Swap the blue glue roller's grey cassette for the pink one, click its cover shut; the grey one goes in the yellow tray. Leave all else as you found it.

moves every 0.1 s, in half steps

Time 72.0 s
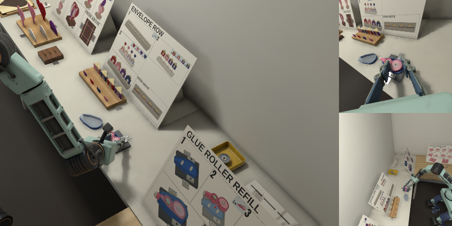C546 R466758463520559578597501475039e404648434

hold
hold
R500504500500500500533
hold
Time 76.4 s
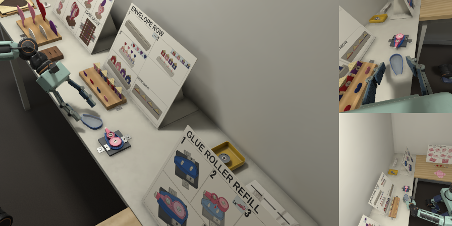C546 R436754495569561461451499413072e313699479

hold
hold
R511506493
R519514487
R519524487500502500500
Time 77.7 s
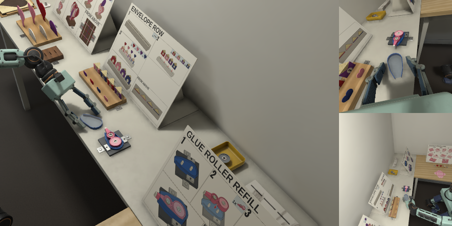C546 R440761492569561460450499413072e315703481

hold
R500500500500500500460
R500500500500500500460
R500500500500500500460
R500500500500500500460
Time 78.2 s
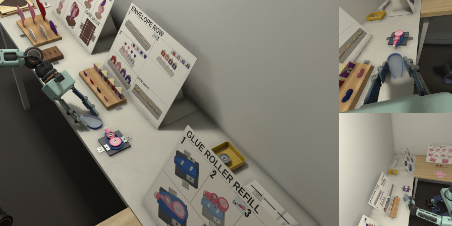C546 R440761492569561460450499413048e315703481

R500500500500500500460
R500500500500500500490
R500500500500500500490
R500500500500500500490
R500490500
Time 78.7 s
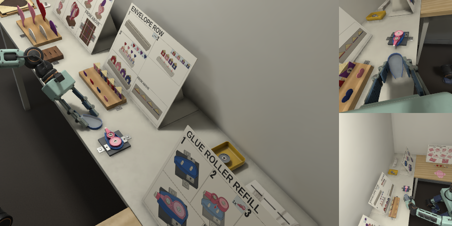C546 R440761492569561460450499413048e315703481

R501472498500502500500
R511458493500510500500
R523452486500522500500
R532458480500530500500
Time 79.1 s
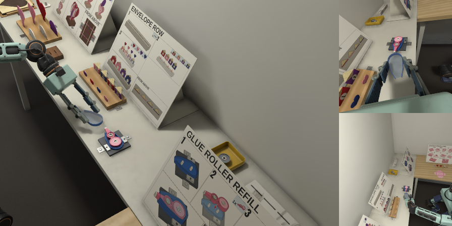C546 R442753491565561455443500418048e320700482

R537472474500534500500e574510525
R541488473500534500500
R541502473500534500500
R533506477500528500500
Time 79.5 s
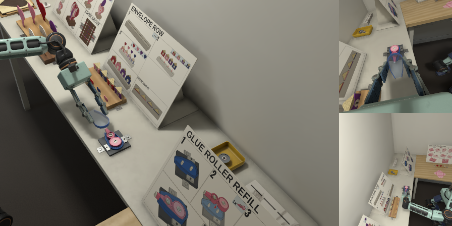C546 R450749485552561440424500435048e337702487

R521508486500518500500
R511506493500508500500
hold
hold
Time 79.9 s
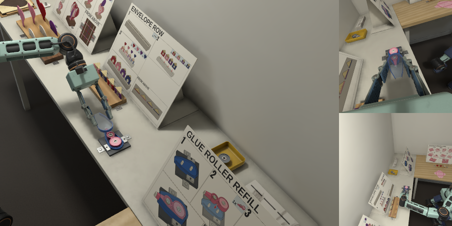C546 R453751483546561435419500442048e344703488

R500500500
hold
hold
R513500484
R525502469
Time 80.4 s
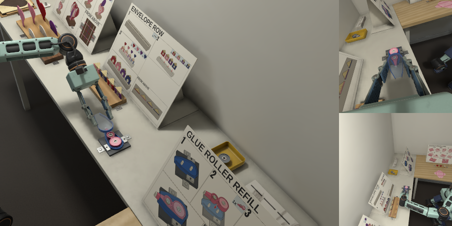C546 R454751482546561435419500441048e344703488

R538502453e517504502
R542504446
R532510457
R517516477
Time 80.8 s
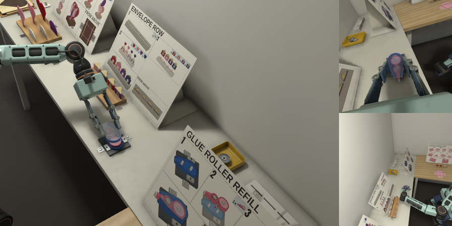C546 R462752472546561436419499442048e348703488

R506518492
R502514500
R500512500
R500512500
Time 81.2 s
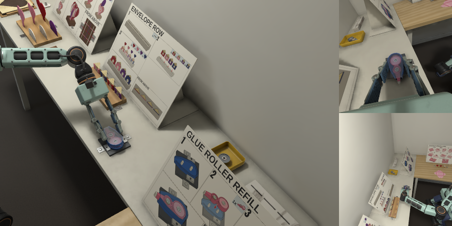C546 R463755471546561435419499441048e348704488

R498510500
R500508500
R501508498
R503510495
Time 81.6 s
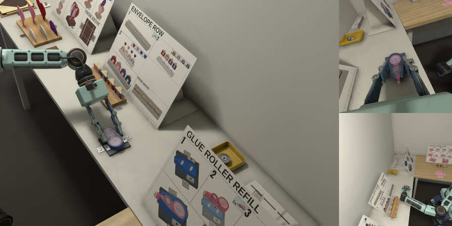C546 R463757471546561436419500441048e348705488

R503512495
R501516496
R500522498
R500526500
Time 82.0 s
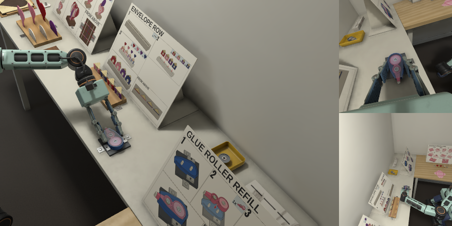C546 R463757471547560435419500441048e348705488

R500530500
R500532498
hold
hold
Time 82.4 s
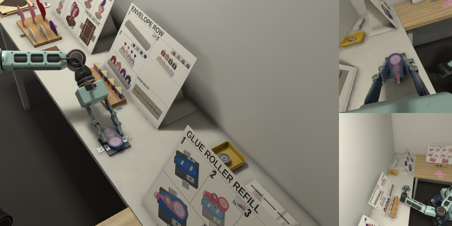C546 R463757471548558434419501441048e348707488

R501520498e502500500
R501506498e502496500
R501498498
R501492498
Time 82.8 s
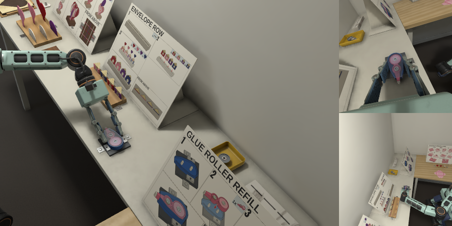C546 R463757471547561436419501441048e348706488

hold
hold
R500492498498500500524
hold
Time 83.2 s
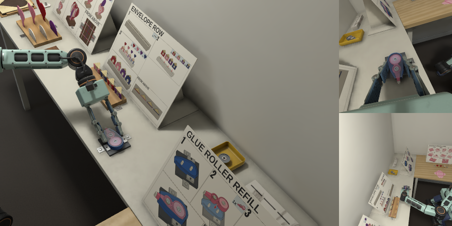C546 R463757471546562436419500441048e348705488

hold
hold
hold
hold
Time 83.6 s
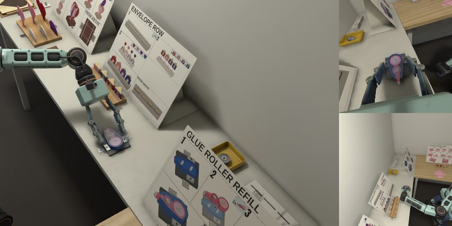C546 R463756471546561436419500441072e348705488

R500490502
R499470502
R493448512
R482430527e491472496
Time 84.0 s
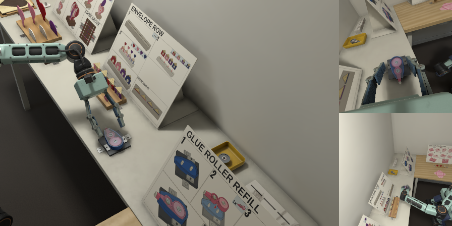C546 R462748472546561436419500441072e348701488

R474428535
R470432538
R477448533
R485468522
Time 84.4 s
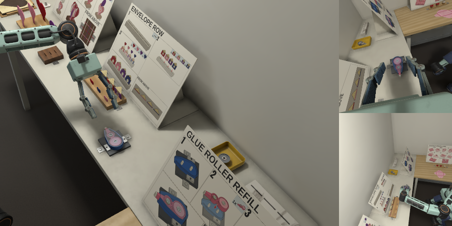C546 R457735480546561436419500441072e346695486

R492484510
R497494505
hold
hold
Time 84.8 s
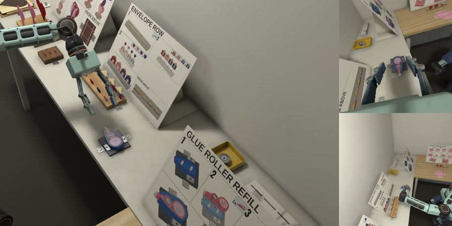C546 R456734481546561436419500441072e346694486

hold
hold
hold
hold
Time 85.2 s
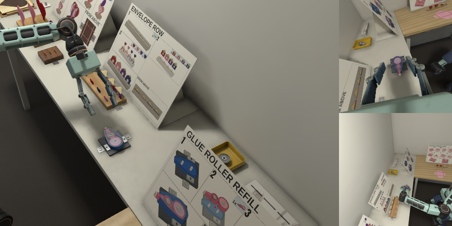C546 R456734481546561436419500442072e346694486

hold
hold
hold
hold
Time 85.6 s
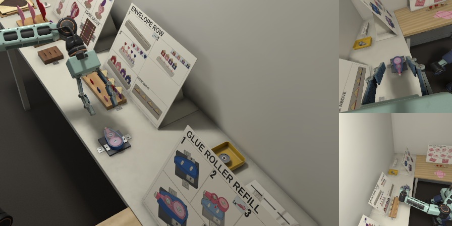C546 R456734481546561436419500442072e346694486

done
